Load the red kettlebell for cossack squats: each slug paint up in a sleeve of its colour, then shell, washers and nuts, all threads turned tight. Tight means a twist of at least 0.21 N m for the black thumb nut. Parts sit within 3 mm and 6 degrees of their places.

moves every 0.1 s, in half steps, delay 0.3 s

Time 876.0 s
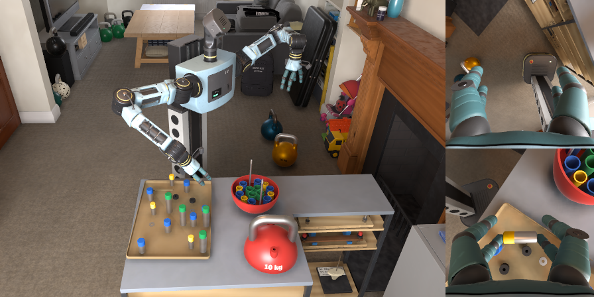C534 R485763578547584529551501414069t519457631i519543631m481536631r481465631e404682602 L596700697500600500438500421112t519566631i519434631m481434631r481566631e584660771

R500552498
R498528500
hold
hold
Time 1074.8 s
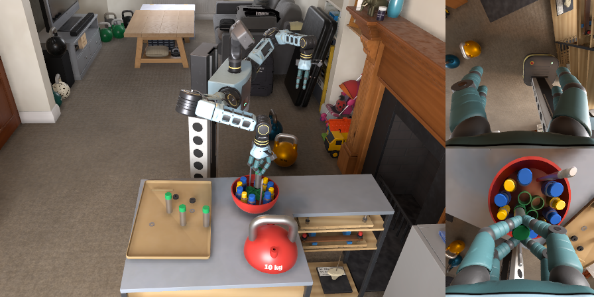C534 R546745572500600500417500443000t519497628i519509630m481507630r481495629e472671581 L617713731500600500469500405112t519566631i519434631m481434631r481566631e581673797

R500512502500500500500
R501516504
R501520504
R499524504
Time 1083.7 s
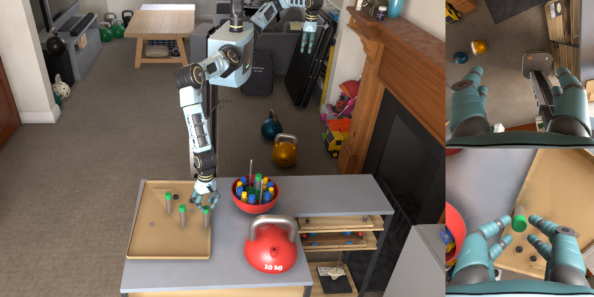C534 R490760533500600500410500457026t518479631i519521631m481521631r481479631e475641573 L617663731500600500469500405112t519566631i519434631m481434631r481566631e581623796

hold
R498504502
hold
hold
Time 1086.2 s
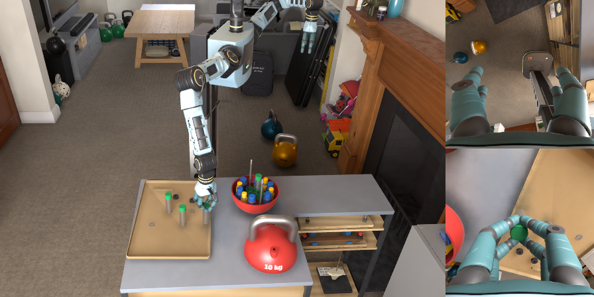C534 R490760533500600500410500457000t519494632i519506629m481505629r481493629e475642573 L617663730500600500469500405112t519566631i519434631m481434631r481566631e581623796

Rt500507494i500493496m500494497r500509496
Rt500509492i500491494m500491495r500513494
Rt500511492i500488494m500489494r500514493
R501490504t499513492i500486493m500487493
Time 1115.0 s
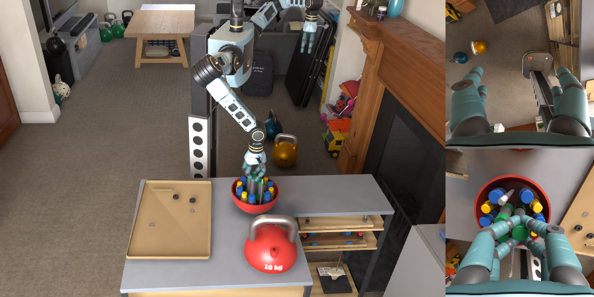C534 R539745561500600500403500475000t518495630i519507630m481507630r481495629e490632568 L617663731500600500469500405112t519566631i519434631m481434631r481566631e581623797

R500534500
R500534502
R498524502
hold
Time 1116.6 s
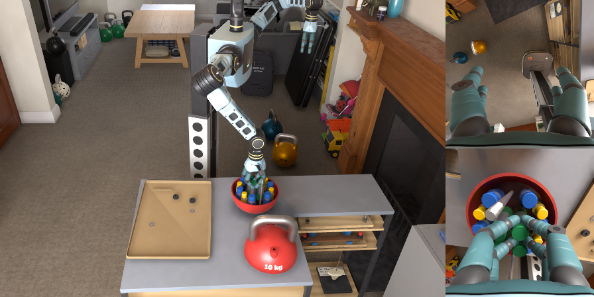C534 R539754560500600500403500475001t519492630i519510630m481509630r481492629e490640567 L617663731500600500469500405112t519566631i519434631m481434631r481566631e581623797

Rt500500501m500499501r500493502
Rt500502500i500496499m500496499r500502500
R498486502t500509496i500485494m500485494r500516494
R498464502t500516493i500474488m500475488r500528488
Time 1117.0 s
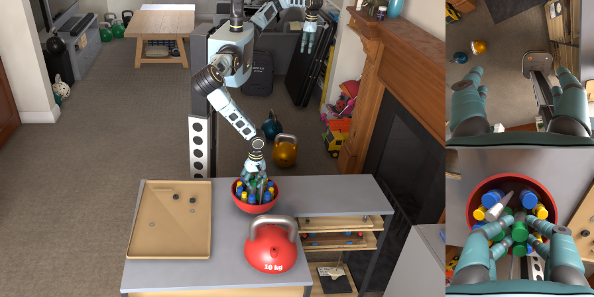C534 R539754560500600500403500475016t519483630i519516630m481517630r481484630e490640567 L617663731500600500469500405112t519566631i519434631m481434631r481566631e581623797

R498434500t500512495i500482492m500482492r500520491
R498404500t500493503i500511504m500510504r500491504
R498380502t499491504i500515505m500511504r500488505
R499370504i500516506r500487505
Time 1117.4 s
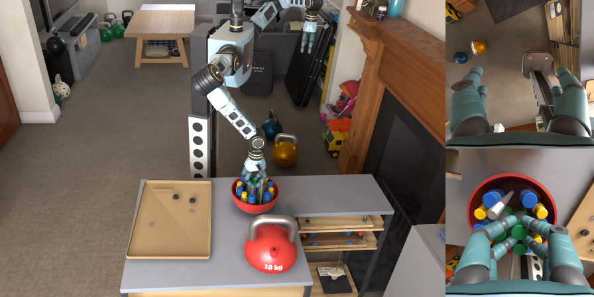C534 R539751560500600500403500475000t519492627i519504627m481505627r481494627e490636567 L617663731500600500469500405112t519566631i519434631m481434631r481566631e581623797

R499380504t500497502i500506503m500505502r500494502
R498398502i500500501r500499500
R498426500t500501500i500497499r500502499
hold
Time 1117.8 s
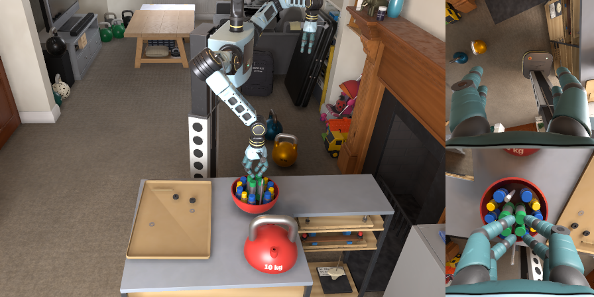C534 R539733560500600499403500475017t518484631i519518632m481515631r481483632e487621573 L617663731500600500469500405112t519566631i519434631m481434631r481566631e581623797

R496480501
hold
hold
hold
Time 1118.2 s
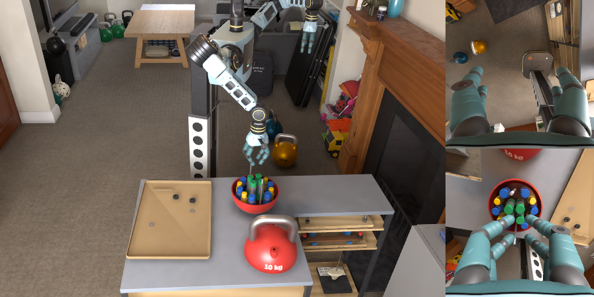C534 R540722560500600499403500475015t518484631i519516632m481516631r481484631e485616577 L617663731500600500469500405112t519566631i519434631m481434631r481566631e581623796

hold
hold
R498500500
hold
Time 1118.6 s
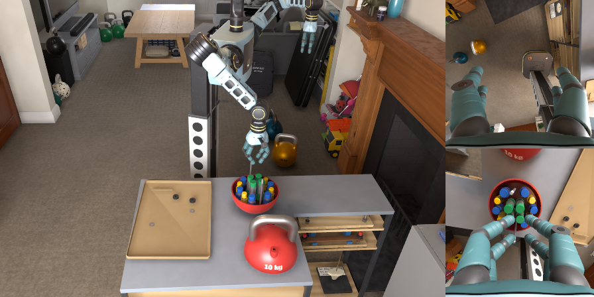C534 R539721560500600500403500475014t518485631i519515631m481516631r481484631e485615578 L617663731500600500469500405112t519566631i519434631m481434631r481566631e581623796

R500500500
hold
R498500500
hold
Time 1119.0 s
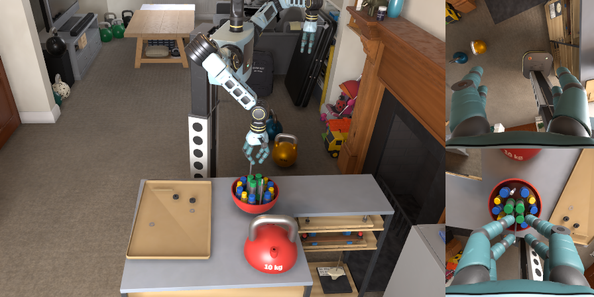C534 R539721560500600500403500475014t518485631i519515631m481516631r481484631e485615577 L617663731500600500469500405112t519566631i519434631m481434631r481566631e581623797

hold
B500500501
B497497510
B491492527
B485487546
B481484558
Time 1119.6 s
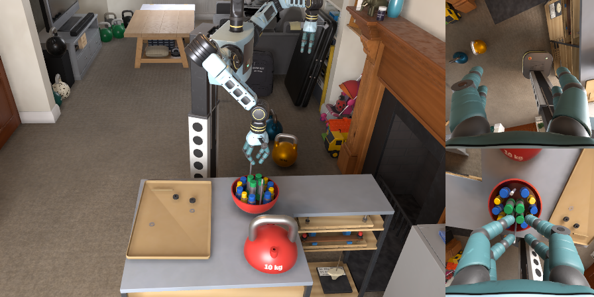C534 R540721560500600500403500475014t518485631i519515631m481516631r481484631e485616577 L617663731500600500470500405112t519566631i519434631m481434631r481566631e581623797

B480482563
B481483560
B484486549
B490491533
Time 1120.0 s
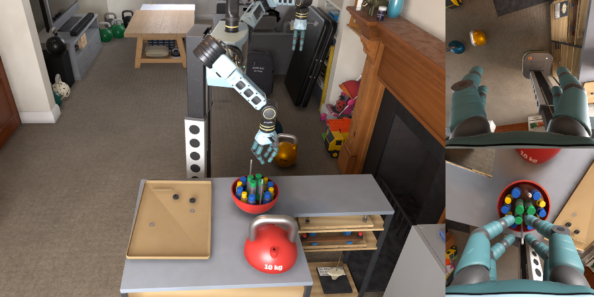C534 R550721562500600500408500462014t518485631i519515631m481516631r481484631e492615573 L603663742500600500483500401112t519566631i519434631m481434631r481566631e562623801

hold
hold
hold
hold
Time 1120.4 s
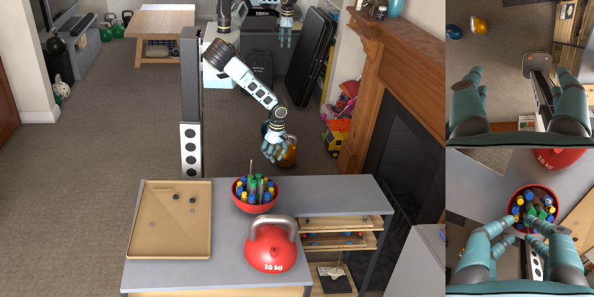C534 R559721565500600500413500450014t518485631i519515631m481516631r481484631e502616567 L589663750500600500495500400112t519566631i519434631m481434631r481566631e538623804

hold
hold
hold
hold
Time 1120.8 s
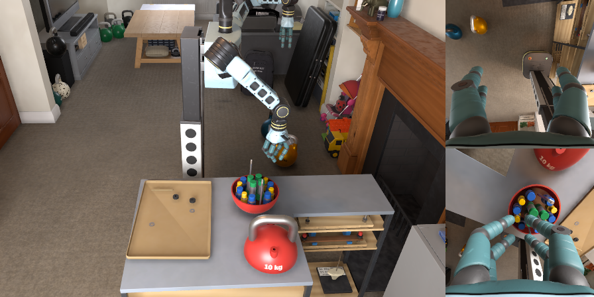C534 R560721565500600500413500451014t518485631i519515631m481516631r481484631e502616567 L590663750500600500495500400112t519566631i519434631m481434631r481566631e538623804

hold
hold
hold
hold
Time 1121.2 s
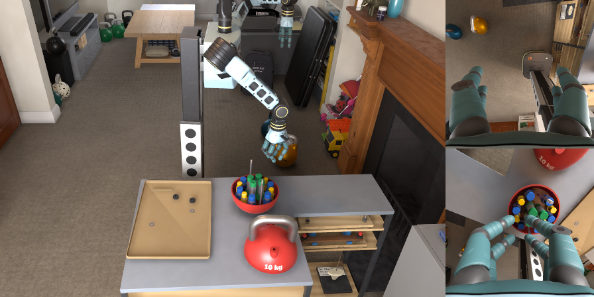C534 R559721565500600500413500451014t518485631i519515631m481516631r481484631e502616567 L590663750500600500495500400112t519566631i519434631m481434631r481566631e538623804

R498504500 L498504500
R498518500e500518500 L498518500e500518500
R498536500e500538500 L498536500e500536500
R498554502e502554500 L498556500e500554500
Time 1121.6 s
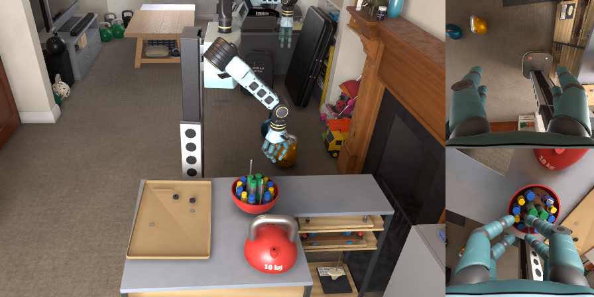C534 R559721565500600500413500451014t518485631i519515631m481516631r481484631e502615567 L590663750500600500495500400112t519566631i519434631m481434631r481566631e538623804

R498566502e504564497 L498566502e500562502
R498568500e505566495 L498568502e500564502
R498562500e502562498 L496562503e500560502
R498556500e500556500 L496556501e500556500
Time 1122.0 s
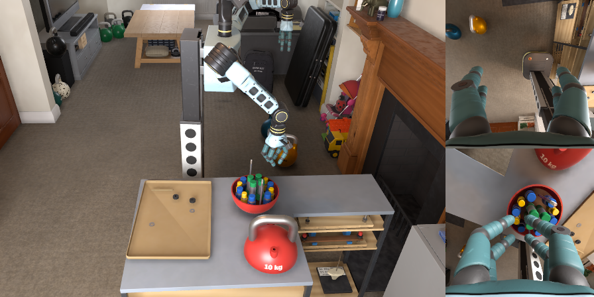C534 R559728565500600500413500451014t518485631i519515631m481516631r481484631e502620567 L590669750500600500495500400112t519566631i519434631m481434631r481566631e538628804

R498548500e498552502 L496548501e500554498
R498534500e495544505 L498536500e502544498
hold
hold
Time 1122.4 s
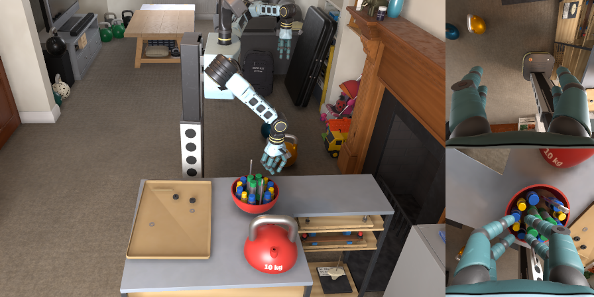C534 R559738565500600500413500451014t518485631i519515631m481516631r481484631e503630567 L590679750500600500495500400112t519566631i519434631m481434631r481566631e538637804

hold
hold
R498474500t500496500i500504500m500504500r500496500
R497446496500498500500t500484500i500516500m500516500r500484500
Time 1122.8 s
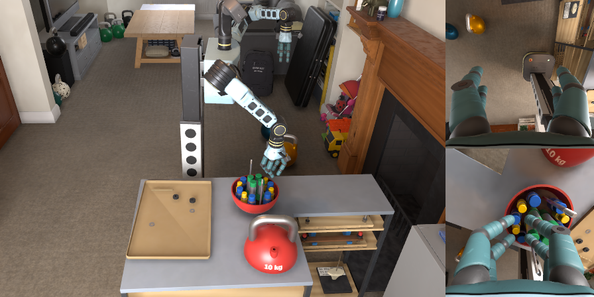C534 R559741565500600500413500451014t518485631i519515631m481516631r481484631e502635567 L590683750500600500495500400112t519566631i519434631m481434631r481566631e538643804

R495424474500488500500t500480500i500520500m500519500r500481500
R494420446500474500500
R491440408500458500500
R487466378500446500500
R486488362500438500500
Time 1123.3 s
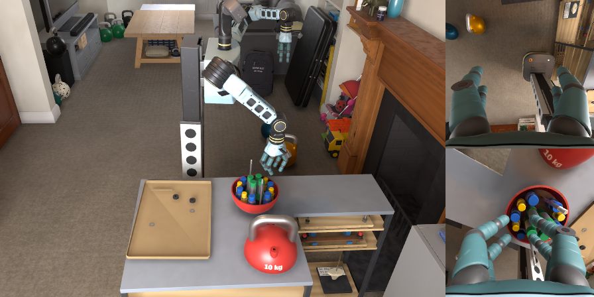C534 R559735564500600500414500449038t518472632i519526632m481527632r481473632e499633570 L590683750500600500495500400112t519566631i519434631m481434631r481566631e538643804

R484498354500436500500
R484500352500434500500
R484500352498434500500
R484498352498434500500
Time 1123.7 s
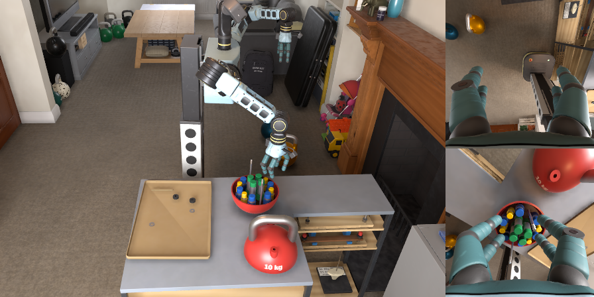C534 R558727547500600500430500429054t518464631i519535631m481535631r481465631e494635569 L590683750500600500495500400112t519566631i519434631m481434631r481566631e538643804

R484500352496434501500
R485506356498434500500
R487516366496438499500
R488538405498456500500
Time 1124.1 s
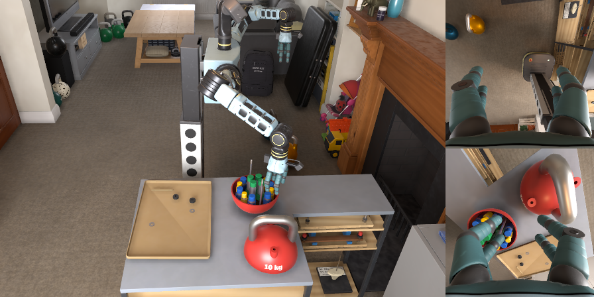C534 R555727520500600501464501407055t518464631i519536631m481535631r481465631e498648562 L590683750500600500495500400112t519566631i519434631m481434631r481566631e538643804

R491554445498474500500
R494546477
R497528493496496501500
hold
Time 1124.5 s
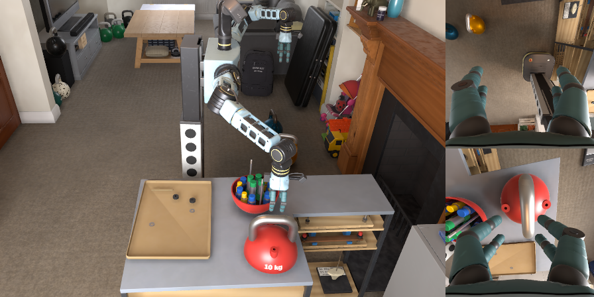C534 R554730501500600501494501400055t518464631i519536631m481535631r481465631e507661558 L590683750500600500495500400112t519566631i519434631m481434631r481566631e538643804

hold
hold
hold
R498514502
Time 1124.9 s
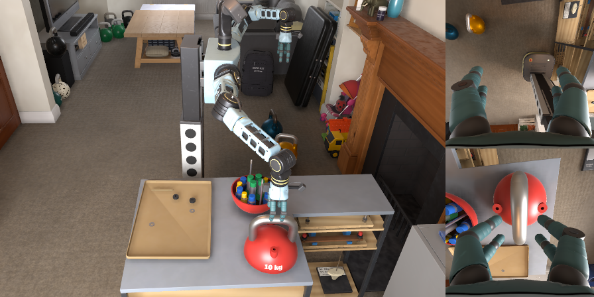C534 R553735499500600501497501400055t518464631i519536631m481535631r481465631e508663558 L590683750500600500495500400112t519566631i519434631m481434631r481566631e538643804

R498530502
R498546502
R498554500
R498558500
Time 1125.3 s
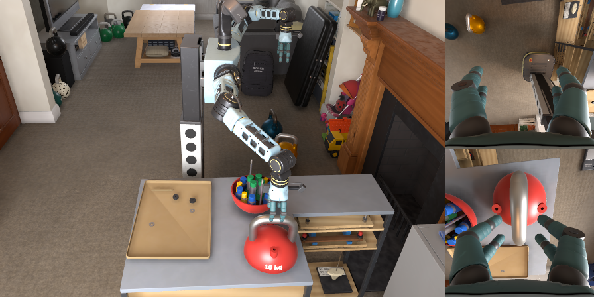C534 R553737499500600500497500400055t518464631i519536631m481535631r481465631e509664558 L590683750500600500495500400112t519566631i519434631m481434631r481566631e538643804

R498560502
R498558502
R498552502
R498536502
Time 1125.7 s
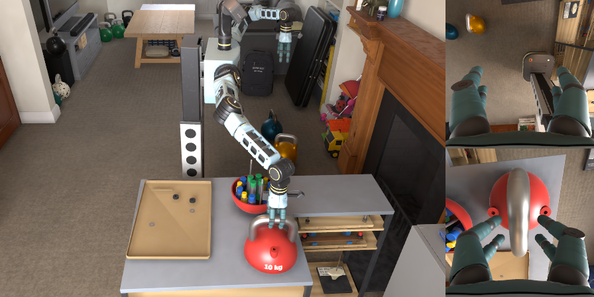C534 R553745498500600500497500400055t518464631i519536631m481535631r481465631e510667558 L590683750500600500495500400112t519566631i519434631m481434631r481566631e538643804

hold
hold
hold
hold
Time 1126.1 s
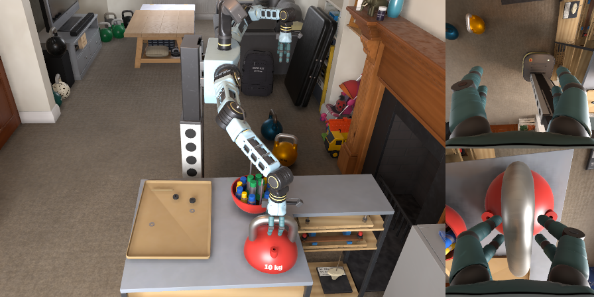C534 R553754499500600500497500400055t518464631i519536631m481535631r481465631e513672558 L590683750500600500495500400112t519566631i519434631m481434631r481566631e538643804

hold
hold
R498496502
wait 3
Rt500509500i500491500m500492500r500508500
Rt500516502i500492502m500492502r500508502
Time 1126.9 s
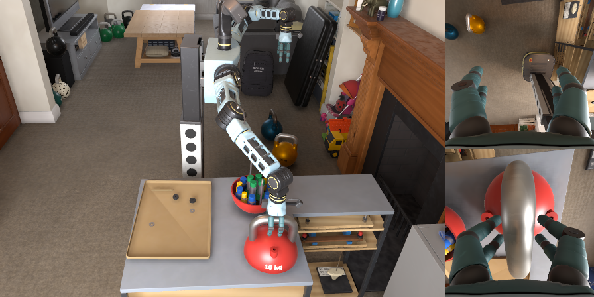C534 R553754499500600500497500400055t518464631i519536631m481535631r481465631e512672558 L590683750500600500495500400112t519566631i519434631m481434631r481566631e538643804

Rt500517501i500488500m500488500r500511500
Rt500517499i500488499m500488499r500511499
Rt500519496i500487498m500487498r500513498
Rt500514497i500488498m500488498r500512498
Ri500489498m500489498r500511499
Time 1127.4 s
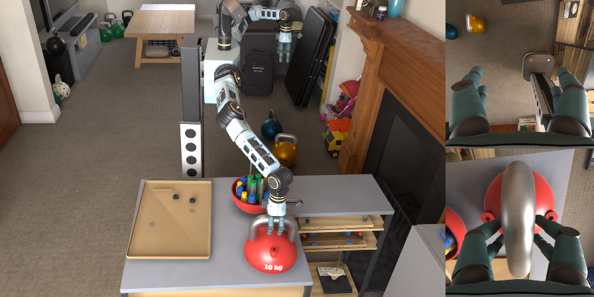C534 R553754499500600500497500400034t518477633i519528632m481528632r481472632e512672558 L590683750500600500495500400112t519566631i519434631m481434631r481566631e538643804

Ri500489498m500489498r500510498
Rt500504499i500490498m500490498r500510498
Rt501505498i500491498m500492498r500509498
Rt501506498
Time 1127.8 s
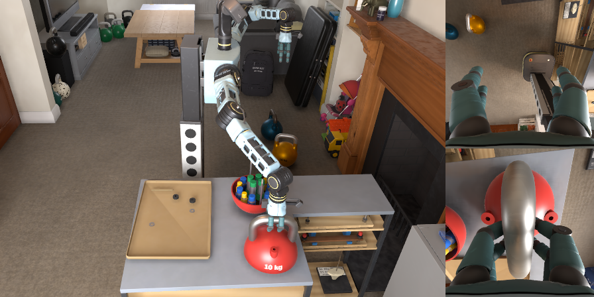C534 R553754499500600500497500400002t518495630i519513630m481513630r481487630e512672558 L590683750500600500495500400112t519566631i519434631m481434631r481566631e538643804

Rt501506497
Rt500507497
Rt500507496
R498486500t499507496
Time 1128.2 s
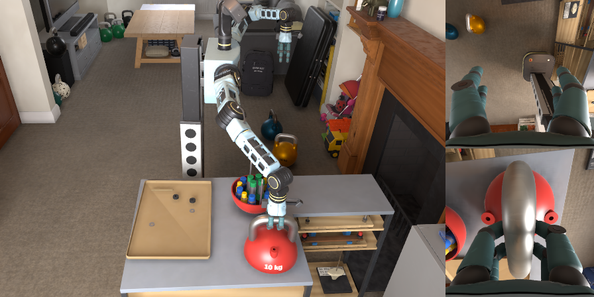C534 R553754499500600500497500400000t519496630i519508630m481507629r481493629e512672558 L590683750500600500495500400112t519566631i519434631m481434631r481566631e538643804

R498464500
R498440500t499507496
R498418502t499508495i500493497m500493497r500507497
R497402505i500487494m500487494r500511494
R496384509t500508495i500486493m500486493r500514493
R496386509t501508496i500486493m500486493r500514493
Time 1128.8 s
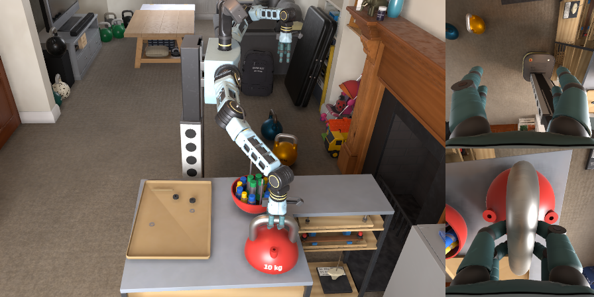C534 R554749498499600500497500400000t518496629i519509630m481509630r481493630e511668558 L590683749500600500495500400112t519566631i519434631m481434631r481566631e538643804

R497390505i500486493m500486493r500514493
R496400503t502509497
R496402503
R497402505
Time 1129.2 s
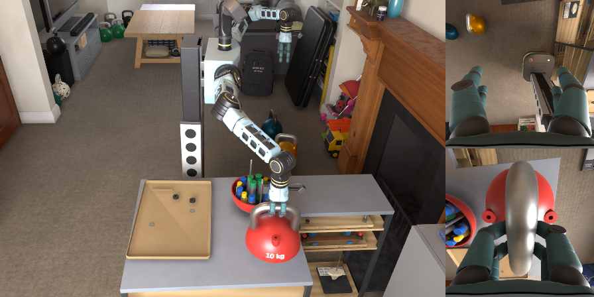C534 R553733499500600500497500400000t519496629i519508630m481507630r481494629e507661558 L590683750500600500495500400112t519566631i519434631m481434631r481566631e538643804

R498400509
R499400515
R500398520500498500500
R503398538500496500500e483476507
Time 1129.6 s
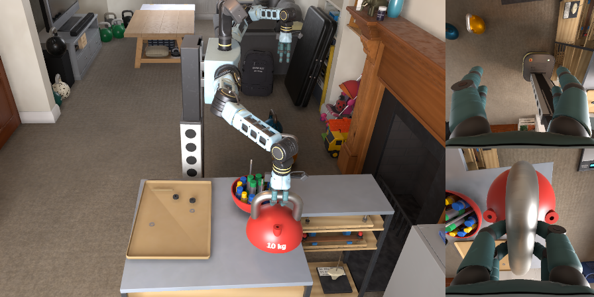C534 R554721498500600500497500400000t520496630i519508630m481507630r481494629e506658559 L590683749500600500495500400112t519566631i519434631m481434631r481566631e538643804

R510404561500494500500e470466512
R517418588500490498500e456458516
R522440614500488498500e449452522
R521460632500486500500e448456524
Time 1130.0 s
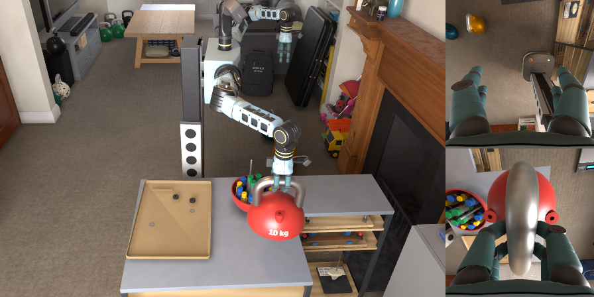C534 R554707501500600500498500400000t520496630i519508630m481507630r481494629e505654560 L590683749500600500495500400112t519566631i519434631m481434631r481566631e538643804

R518478645502486500500e448460526
R506486648502484500500e445462531
R490490649502484500500
R469488646502484500500
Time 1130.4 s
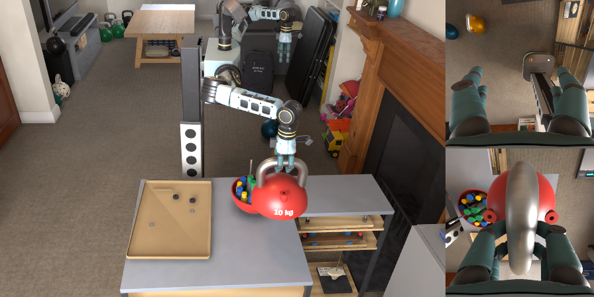C534 R559699521500600499506499400000t520496630i519508630m481507630r481494629e495645564 L590683750500600500495500400112t519566631i519434631m481434631r481566631e538643804

R447488640502484500500
R432486637504484499500
R423488631504484499500e410508550
R427492618504486499500e416536538
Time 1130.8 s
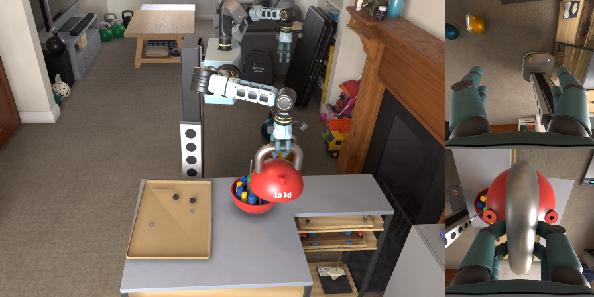C534 R557699540500600499514499401000t520496630i519508630m481507630r481494629e487641569 L590683749500600500495500400112t519566631i519434631m481434631r481566631e538643804

R439496595502488500500e428552526
R457500565502492502500e453550511
R477500537e478538500
R491500518e493526493
